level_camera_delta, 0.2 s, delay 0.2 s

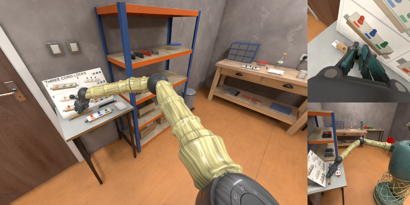R -575 557 702, -59 76 26, 40 1 92, 12. Camera 605, 0 57 82, 100 0 0

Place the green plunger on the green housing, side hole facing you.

R500489500500501500490
